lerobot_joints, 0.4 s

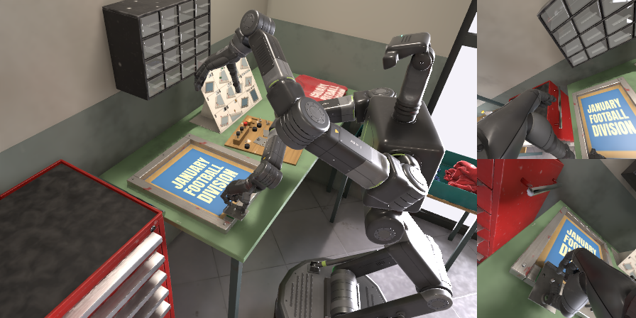R joints 77 -3 -95 83 39 -95 107, 478 89 46, 0 0 -100, 94 -34 0, 8, tips 17 31 107, 18 65 108, 6 44 68, -10 42 61, -22 41 55. L joints 123 10 -81 62 -99 94 -128, 559 18 476, 0 0 -100, -100 0 0, 96, tips 15 12 123, 21 -106 124, 4 -106 125, -13 -107 122, -28 -104 102. Torso joints 287. Base. Camera 336 986 975, 12 -78 -61, -98 -19 5
{"right_j1.pos": 77.0, "right_j2.pos": -2.6, "right_j3.pos": -94.8, "right_j4.pos": 82.8, "right_j5.pos": 39.5, "right_j6.pos": -95.4, "right_j7.pos": 107.1, "right_grip.pos": 9, "right_thumb_x.pos": 17.2, "right_thumb_y.pos": 30.6, "right_thumb_z.pos": 106.8, "right_index_x.pos": 17.5, "right_index_y.pos": 64.6, "right_index_z.pos": 107.6, "right_middle_x.pos": 6.4, "right_middle_y.pos": 43.6, "right_middle_z.pos": 68.2, "right_ring_x.pos": -9.6, "right_ring_y.pos": 41.9, "right_ring_z.pos": 61.0, "right_little_x.pos": -21.6, "right_little_y.pos": 40.7, "right_little_z.pos": 55.1, "left_j1.pos": 123.1, "left_j2.pos": 9.6, "left_j3.pos": -80.7, "left_j4.pos": 62.5, "left_j5.pos": -99.4, "left_j6.pos": 94.2, "left_j7.pos": -128.0, "left_grip.pos": 100, "left_thumb_x.pos": 15.0, "left_thumb_y.pos": 12.0, "left_thumb_z.pos": 123.1, "left_index_x.pos": 21.1, "left_index_y.pos": -105.6, "left_index_z.pos": 124.2, "left_middle_x.pos": 3.9, "left_middle_y.pos": -106.2, "left_middle_z.pos": 125.3, "left_ring_x.pos": -12.6, "left_ring_y.pos": -106.9, "left_ring_z.pos": 121.5, "left_little_x.pos": -28.2, "left_little_y.pos": -104.4, "left_little_z.pos": 102.2, "t1.pos": 287.2, "forward.pos": 0.0, "left.pos": 0.0, "turn_left.pos": 0.0}

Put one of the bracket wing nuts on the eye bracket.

{"right_j1.pos": 78.7, "right_j2.pos": -2.4, "right_j3.pos": -92.9, "right_j4.pos": 84.3, "right_j5.pos": 40.9, "right_j6.pos": -97.6, "right_j7.pos": 106.2, "right_grip.pos": 7, "right_thumb_x.pos": 17.1, "right_thumb_y.pos": 31.6, "right_thumb_z.pos": 106.8, "right_index_x.pos": 17.5, "right_index_y.pos": 62.8, "right_index_z.pos": 107.6, "right_middle_x.pos": 6.4, "right_middle_y.pos": 43.6, "right_middle_z.pos": 72.2, "right_ring_x.pos": -9.6, "right_ring_y.pos": 41.9, "right_ring_z.pos": 63.0, "right_little_x.pos": -20.7, "right_little_y.pos": 38.6, "right_little_z.pos": 58.2, "left_j1.pos": 123.1, "left_j2.pos": 9.6, "left_j3.pos": -80.7, "left_j4.pos": 62.5, "left_j5.pos": -99.4, "left_j6.pos": 94.2, "left_j7.pos": -128.0, "left_grip.pos": 100, "left_thumb_x.pos": 15.0, "left_thumb_y.pos": 12.0, "left_thumb_z.pos": 123.1, "left_index_x.pos": 21.1, "left_index_y.pos": -105.6, "left_index_z.pos": 124.2, "left_middle_x.pos": 3.9, "left_middle_y.pos": -106.2, "left_middle_z.pos": 125.3, "left_ring_x.pos": -12.6, "left_ring_y.pos": -106.9, "left_ring_z.pos": 121.5, "left_little_x.pos": -28.2, "left_little_y.pos": -104.4, "left_little_z.pos": 102.2, "t1.pos": 287.3, "forward.pos": 0.1, "left.pos": 0.0, "turn_left.pos": 0.0}
